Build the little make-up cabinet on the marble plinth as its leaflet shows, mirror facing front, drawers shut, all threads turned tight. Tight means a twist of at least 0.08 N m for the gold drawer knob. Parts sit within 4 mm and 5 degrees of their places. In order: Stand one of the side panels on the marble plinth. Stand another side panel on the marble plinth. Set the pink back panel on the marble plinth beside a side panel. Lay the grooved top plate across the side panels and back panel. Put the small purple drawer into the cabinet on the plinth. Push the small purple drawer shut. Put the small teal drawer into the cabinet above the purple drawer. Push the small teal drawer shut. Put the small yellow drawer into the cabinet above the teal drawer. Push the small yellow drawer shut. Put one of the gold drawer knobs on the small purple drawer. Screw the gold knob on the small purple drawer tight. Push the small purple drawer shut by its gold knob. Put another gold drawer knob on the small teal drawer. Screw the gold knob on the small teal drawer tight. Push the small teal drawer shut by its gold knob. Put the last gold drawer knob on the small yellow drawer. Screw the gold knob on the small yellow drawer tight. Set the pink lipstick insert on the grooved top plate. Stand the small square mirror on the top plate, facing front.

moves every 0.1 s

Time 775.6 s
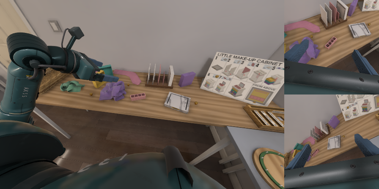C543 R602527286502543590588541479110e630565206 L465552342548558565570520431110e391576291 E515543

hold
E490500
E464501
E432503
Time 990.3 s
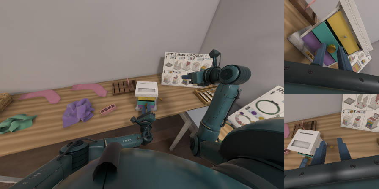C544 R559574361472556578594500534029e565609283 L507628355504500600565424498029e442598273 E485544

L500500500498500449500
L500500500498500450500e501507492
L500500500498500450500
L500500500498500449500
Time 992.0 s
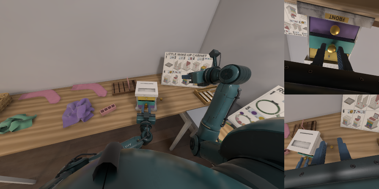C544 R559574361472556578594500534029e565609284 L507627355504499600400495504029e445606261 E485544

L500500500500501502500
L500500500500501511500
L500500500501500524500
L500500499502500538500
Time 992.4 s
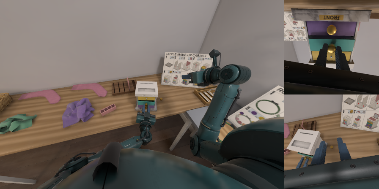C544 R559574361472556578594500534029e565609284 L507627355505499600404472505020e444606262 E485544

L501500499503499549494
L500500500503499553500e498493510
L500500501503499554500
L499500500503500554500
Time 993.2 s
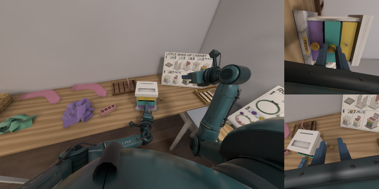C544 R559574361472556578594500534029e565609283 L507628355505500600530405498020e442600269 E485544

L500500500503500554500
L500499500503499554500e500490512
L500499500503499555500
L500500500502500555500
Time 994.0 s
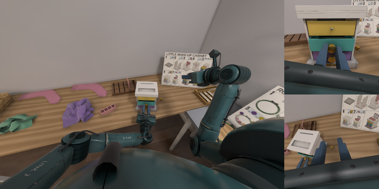C544 R559574361472556578594500534029e565609283 L507628355504500600594533496020e443592279 E485544

L500500501502500554500
L500500500502500554500
L500500500502500555500e507485512
L500500500503500555500e505490508
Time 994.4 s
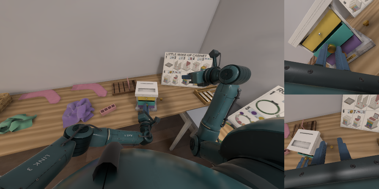C544 R559574361472556578594500534029e565609284 L507627355504500600541591498020e445586283 E485544

L500500500502500552500
L499500500502500544500
L500501500501500532510
L500501500501500517509
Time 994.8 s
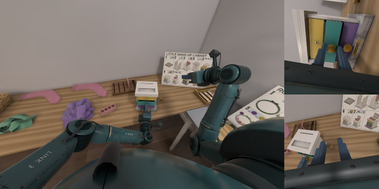C544 R559574361472556578594500534029e565609284 L507627355504500600486599501030e447583285 E485544

L500500500500500506500
hold
L500500500500500498500
L500500500500500488500
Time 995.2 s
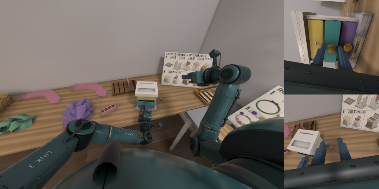C544 R559574361472556578594500534029e565609284 L507627355504500600486599501029e447582286 E485544

L500500500499500476500
L500500500498500462500
L501500500498500452500
L500500500497500446500
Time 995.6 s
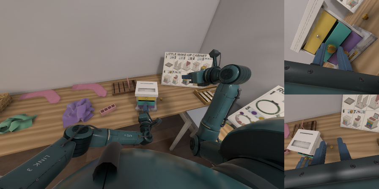C544 R559574361471556578594500534029e565609284 L507627355504500600544590498029e445587283 E485544

L500500500497500446500
L500500499498500446500
L500500499498500445500e497511490
L500499500498500446500
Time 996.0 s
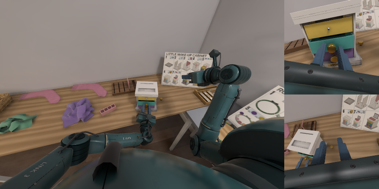C544 R559574361471556578594500534029e565609284 L507627355504500600595530496029e443593278 E485544

L500499501498500445500
L500500500498500446500
L500500500498500446500
L501500500498500445500e500508490
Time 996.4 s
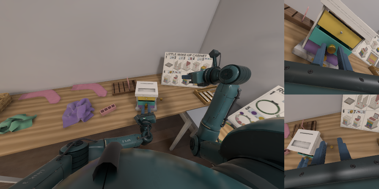C544 R559574361471556578594500534029e565609284 L507627355504500600588453496029e442598273 E485544

L500500500498500445500
L500500500497500446500
L500500500497501446500
L500499500498501445500e501507491
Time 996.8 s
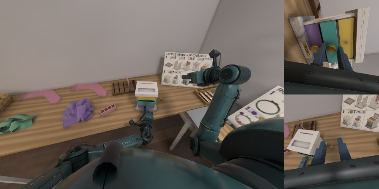C544 R559574361471556578594500534029e565609284 L507627355505500600527404498029e443601268 E485544

L500500500498500445500
L500500500497500446500
L500500499497500446500e501506492
L499500500497500445500
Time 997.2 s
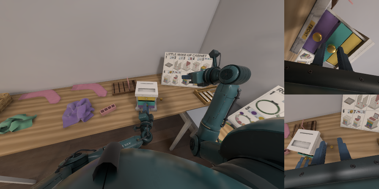C544 R559574361471556578594500534029e565609283 L507627355504500600450414502029e444604264 E485544

L500500500498501445500
L500500500498501446500
L500499500497500447500
L500500500497500456500e502502496
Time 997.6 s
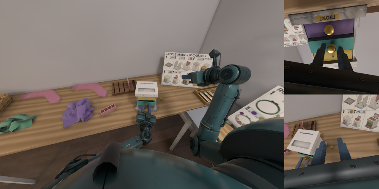C544 R559574361471556578594500534029e565609284 L507627355504500600404474504029e445607260 E485544

L500500500499500468500
L500500500500500483500
hold
hold
hold
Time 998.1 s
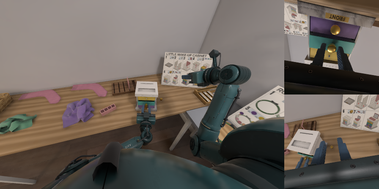C544 R559574361472556578594500534029e565609283 L507627355504499600400495504029e445607260 E485544

L500500500500501500486
L500500499500501502500
L500500499500500511500
L500501500501499523500
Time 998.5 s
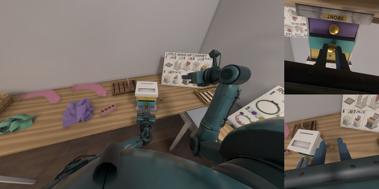C544 R559574361472556578594500534029e565609283 L507627355505499600401484505020e445607260 E485544

L500501500502499538500
L500501500502500549494
L499500500502500554500e495494509
L499500500503499555500
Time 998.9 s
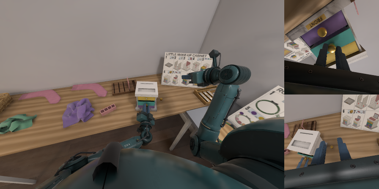C544 R559574361472556578594500534029e565610283 L507628355505500600435424503020e444605262 E485544

L500500500503499555500
L500500501503499555500
L500500500503500554500e497493511
L499500500503500554500
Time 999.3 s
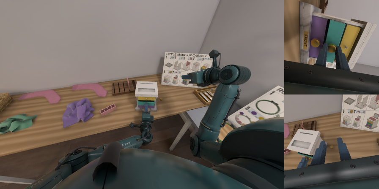C544 R559574361471556578594500534029e565609283 L507628355505500600510400499020e443603266 E485544

L499499500503500554500
L500499501503499555500
L500500500503499555500e500490512
L500500500503500555500
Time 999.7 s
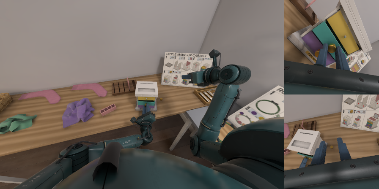C544 R559574361472556578594500534029e565609284 L507628355504500600578438497020e442599271 E485544

L500500500503500555500
L500500500502500554500
L500500500502500554500
L500500500502500555500e502487513
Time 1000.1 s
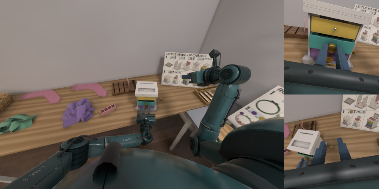C544 R559574361472556578594500534029e565609284 L507628355504500600599514496020e442595275 E485544

L501500500503500554500
L501500500503500555500
L500500500502500554500
L500500500502500555500
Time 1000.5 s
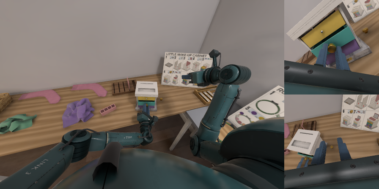C544 R559574361472556578594500534029e565609284 L507627355504500600559581498020e444590280 E485544

L500500500502500555500e506485512
L500500500502500553500
L500500501501500544500
L500501500501500532510
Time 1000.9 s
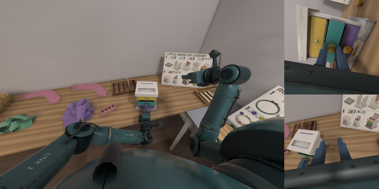C544 R559574361472556578594500534029e565609284 L507627355504500600493600501020e446584284 E485544

L499501500501500517509
hold
hold
L500500500499500498500
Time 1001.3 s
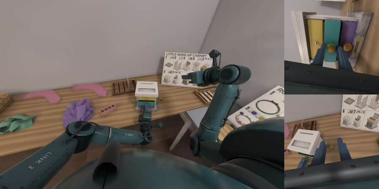C544 R559574361472556578594500534029e565609284 L507628355504500600484599501029e447584285 E485544

L500500500499500489500
L501500500499500476500
L501500500498500462500
L500500500498500451500
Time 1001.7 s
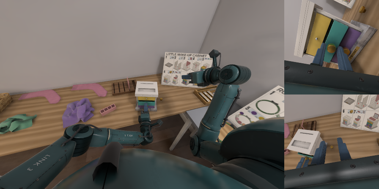C544 R559574361471556578594500534029e565609284 L507627355504500600526597499029e445586283 E485544

L499500500498500447500e494512491
L500500500498500446500
L500499500498500445500
L500500500498500445500
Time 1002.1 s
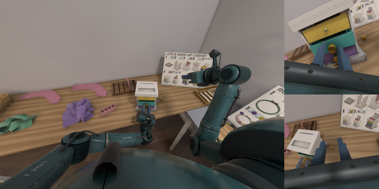C544 R559574361471556578594500534029e565609284 L507627355504500600587548497029e443592278 E485544

L501500500498500446500
L500500500498500446500e498509491
L500499500498500446500
L500499500498501446500
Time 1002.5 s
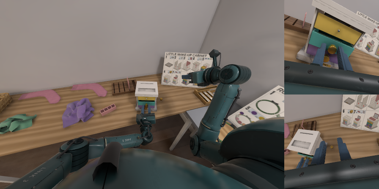C544 R559574361471556578594500534029e565609284 L507627355504500600596471496029e442596274 E485544

L500500500498501446500
L500500500497500445500
L500500500497500445500e502507491
L500500499498500446500
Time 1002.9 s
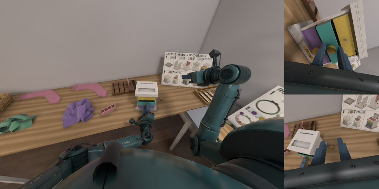C544 R559574361472556578594500534029e565609284 L507627355504500600546411498029e442601269 E485544

L500500500498500446500
L500500500497500445500
L500500500497501445500e501506492
L500500500498501445500
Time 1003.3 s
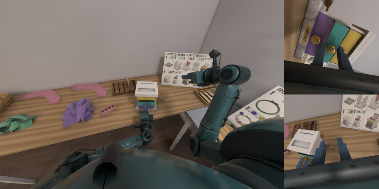C544 R559574361472556578594500534029e565609283 L507628355505499600468405501029e443604265 E485544

L500500500498500446500
L500500500497500445500
L500500499497501445500e501504493
L500499500497501448500
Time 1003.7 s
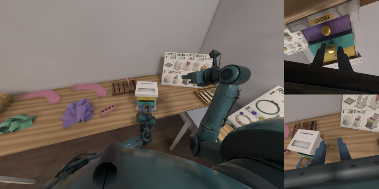C544 R559574361471556578594500534029e565610283 L507628355505499600410457504029e445606261 E485544

L500500500498501457500
L500500500499500468500
L500500500499500482500
hold
